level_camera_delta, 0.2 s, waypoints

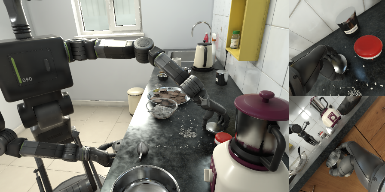R -138 557 654, 84 9 54, 54 0 -84, 68, tips 15 6 124, 20 88 125, 4 89 125, -12 89 121, -28 89 109. L 273 477 662, 0 100 0, -100 0 -8, 72, tips 14 -2 124, 22 -89 125, 4 -89 125, -13 -82 121, -28 -84 109. Camera 1410, -3 42 91, 100 6 0

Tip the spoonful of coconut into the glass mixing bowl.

R500500500500500500485t501523498i500488500m500494500r500496500l500500500 L502499500500500498485t502469498i499518499m500509499r500503499
